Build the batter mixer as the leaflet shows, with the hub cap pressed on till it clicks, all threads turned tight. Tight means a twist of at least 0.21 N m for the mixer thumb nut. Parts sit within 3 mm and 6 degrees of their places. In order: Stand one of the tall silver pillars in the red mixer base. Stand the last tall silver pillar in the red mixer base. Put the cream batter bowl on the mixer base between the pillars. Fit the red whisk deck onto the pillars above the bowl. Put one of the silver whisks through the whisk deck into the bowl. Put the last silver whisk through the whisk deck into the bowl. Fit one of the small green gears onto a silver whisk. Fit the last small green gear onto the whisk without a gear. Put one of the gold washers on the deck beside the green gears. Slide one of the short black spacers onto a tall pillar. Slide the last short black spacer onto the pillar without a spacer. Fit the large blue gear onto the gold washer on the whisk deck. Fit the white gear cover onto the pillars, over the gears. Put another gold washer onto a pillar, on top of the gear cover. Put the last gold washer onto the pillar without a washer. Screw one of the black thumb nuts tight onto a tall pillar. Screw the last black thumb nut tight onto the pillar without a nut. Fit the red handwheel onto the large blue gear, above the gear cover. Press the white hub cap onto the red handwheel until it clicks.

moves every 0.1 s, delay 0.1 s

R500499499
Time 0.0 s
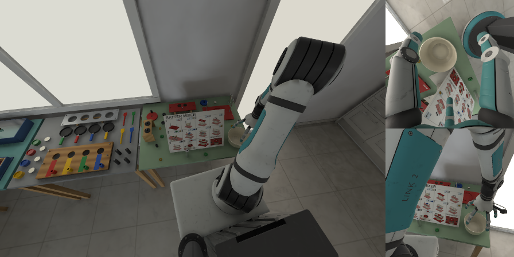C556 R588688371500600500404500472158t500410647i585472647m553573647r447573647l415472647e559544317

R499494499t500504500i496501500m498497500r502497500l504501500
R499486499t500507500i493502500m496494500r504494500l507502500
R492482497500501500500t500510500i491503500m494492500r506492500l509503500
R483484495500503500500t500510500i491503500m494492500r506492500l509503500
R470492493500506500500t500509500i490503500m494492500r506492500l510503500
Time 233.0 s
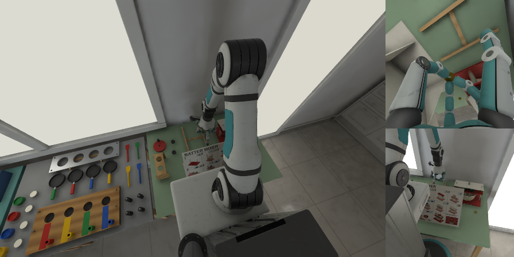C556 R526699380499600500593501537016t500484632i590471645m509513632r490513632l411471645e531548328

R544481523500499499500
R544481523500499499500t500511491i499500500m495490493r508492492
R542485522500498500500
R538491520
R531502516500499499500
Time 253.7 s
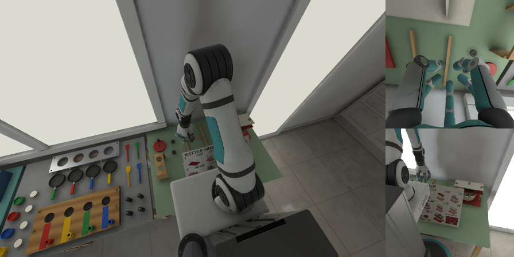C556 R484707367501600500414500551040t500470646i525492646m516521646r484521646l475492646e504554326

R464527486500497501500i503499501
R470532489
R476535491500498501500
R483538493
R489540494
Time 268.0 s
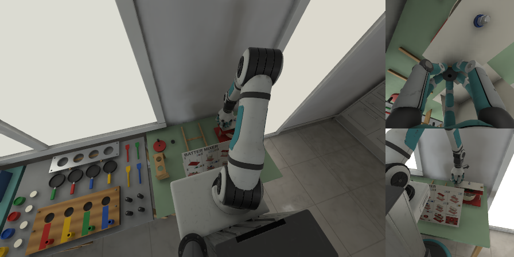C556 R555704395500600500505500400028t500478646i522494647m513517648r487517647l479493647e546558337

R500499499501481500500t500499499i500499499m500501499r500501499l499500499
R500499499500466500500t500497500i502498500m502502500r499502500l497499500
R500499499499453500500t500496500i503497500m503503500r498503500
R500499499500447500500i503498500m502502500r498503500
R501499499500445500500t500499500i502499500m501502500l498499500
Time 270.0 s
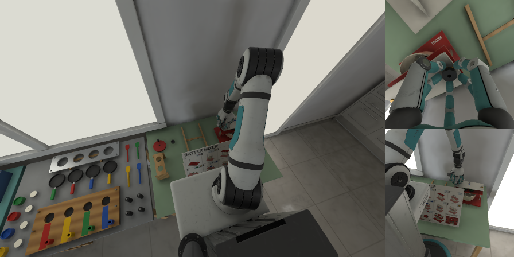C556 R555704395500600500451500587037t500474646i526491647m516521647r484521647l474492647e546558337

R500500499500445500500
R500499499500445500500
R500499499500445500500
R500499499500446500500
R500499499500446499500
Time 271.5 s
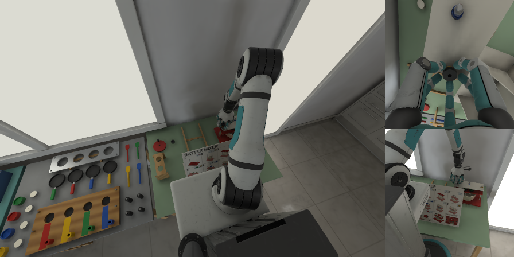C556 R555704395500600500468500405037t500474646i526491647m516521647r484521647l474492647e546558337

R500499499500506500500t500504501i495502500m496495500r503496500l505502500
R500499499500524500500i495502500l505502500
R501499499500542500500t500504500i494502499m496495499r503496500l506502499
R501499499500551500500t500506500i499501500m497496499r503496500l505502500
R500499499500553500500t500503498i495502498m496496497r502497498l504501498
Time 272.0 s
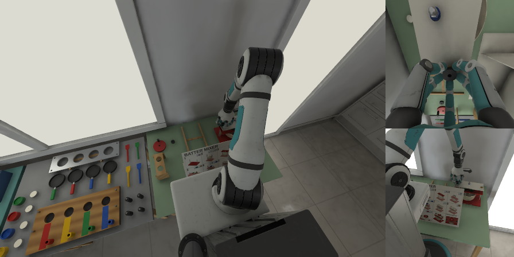C556 R555704395500600500425500434028t500478647i521493647m513517648r487518647l479494647e546558337

R500499499500554500500t500506497i490504495m493492495r505493495l510502495
R500500499500554500500t500509495i485505492m490487492r508489493l515503492
R500499499500554500500t500510495m490488492r508489493l515503492
R500499499500553500500
R500499499500553500500
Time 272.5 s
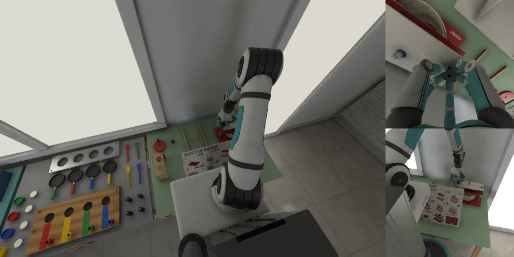C556 R555704395500600500403500526025t500479646i520493647m512516647r488517646l480495647e546558337

R500498499500554500500
R500498499500554500500
R500498499500554500500
R500498499500554500500
R500498499500553500500
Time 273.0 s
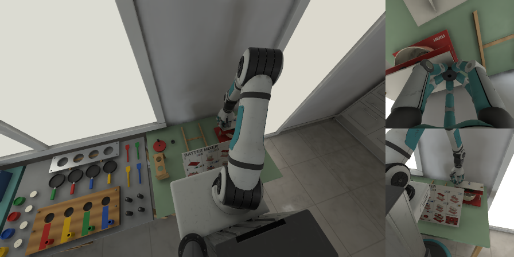C556 R555704395500600500469500595025t500479646i520493646m512516647r488517646l480495647e546558337

R500498498500553500500
R500498498500554500500
R500498499500554500500
R500498499500554500500
R500498498500554500500
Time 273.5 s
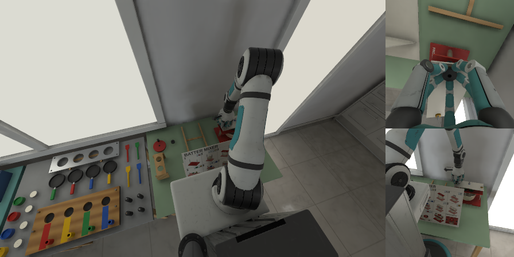C556 R555704395500600500562500579025t500479646i520493646m512516647r488517646l480495647e546558337

R500498498500553500500
R500498499500553500500
R500498499500554500500
R500498498500554500500
R500498499500554500500m489489492r507490494l515501492
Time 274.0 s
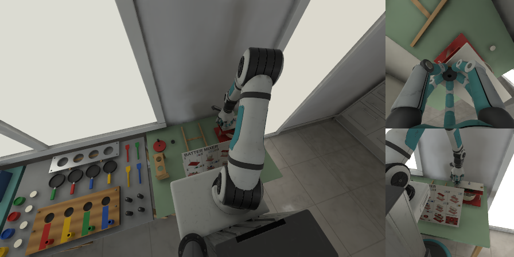C556 R555704395500600500600500492025t500479646i520493647m512516647r488517646l480495647e546558337

R500498499500553500500
R499498499500553500500
R499498499500554500500
R500498499500554500500
R500498499500553500500
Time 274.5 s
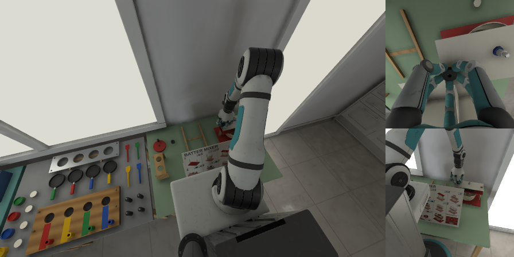C556 R555705395500600500548500412025t500479646i520493646m512516647r488516646l480494646e546558337

R499498499500550500500
R499498499500532500500
R500498499500512500500
hold
Rt500508496i488503494m491491493r507493495l512502494
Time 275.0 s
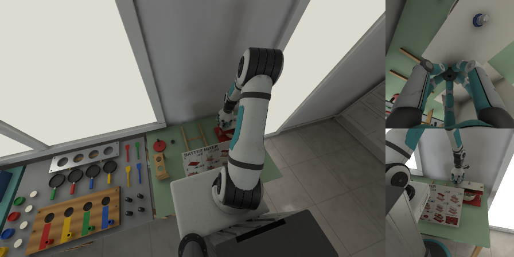C556 R555705395500600500503500400025t500479646i520493646m512516647r488516646l480494646e546558337

Rt500506497i490502495m492493495r506495497l511501495
hold
R499497499
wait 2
Rt500503498i494502497m496496497r503497498l506501497
R500497499500499500500t500499500i499500500m500499500r500499500l501500500
R500497499500498500500i501500500m500501500r500501500l499500500
R500497499500496500500m500501500r500501500
R500498499500490500500t500499499i501500499m500501499r500501499l499500499
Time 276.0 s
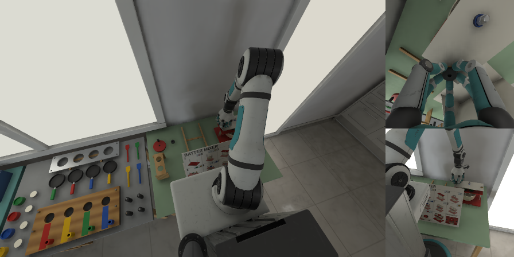C556 R555704395500600500505500400029t500478647i522493647m513517648r487518647l478494647e546558337

R500499499500481500500t500499500r499501500l499499500
R500499499500466500500t500496500i503498500m502503500r498503500l496499500
R500499499500453500500r498503500
R500499499500447500500t500498500i502499500m502502500
R500500499500446500500m502502500l499499500
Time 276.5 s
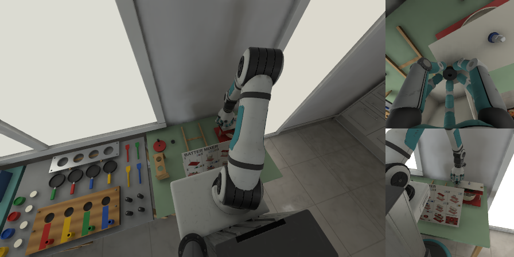C556 R555704395500600500558500419035t500474646i525491647m515520647r485521647l475493647e546558337

R500500499500446500500
R500499499500445500500
R500499499500445501500
R501499499500445501500
R501499499500446500500m500500499
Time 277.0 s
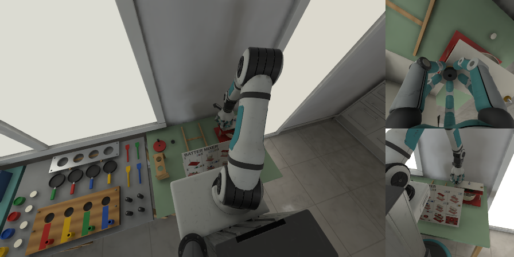C556 R555704395500600500600500506037t500474646i525491646m516522647r484521647l475492647e546558337

R500499499501446500500
R500499499500445500500
R500499499500445500500
R500499499500446500500
R500499499500446500500
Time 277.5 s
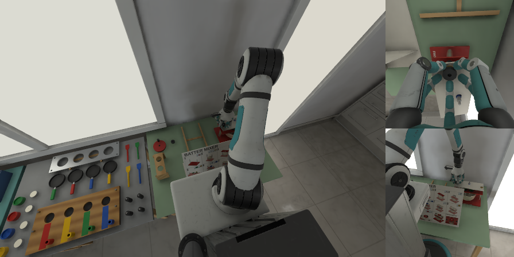C556 R555704395500600500549500587037t500474646i525491646m516522646r484521647l475492647e546558337

R501499499500445500500
R500499499500445500500
R500499499500446500500
R500499499500446500500
R501499499500445500500
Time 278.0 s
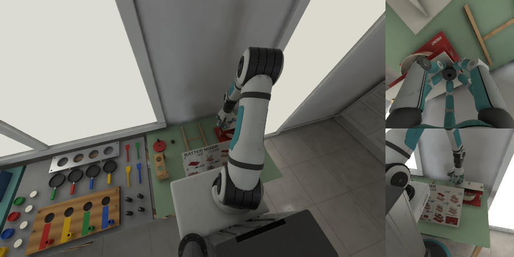C556 R555704395500600500453500588037t500474646i525491646m516522646r484521647l475492647e546558337

R500500499500445500500
R500500499500445500500
R500499499500445500500
R500499499500446500500
R500499499500446500500
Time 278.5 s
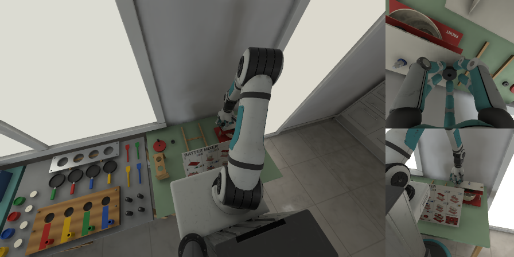C556 R555704395500600500400500507037t500474646i525491646m516522646r484521647l475492647e546558337

R500499499500445500500
R501499499500445500500
R501499499500446500500
R500499499500448500500
R500500499500462500500
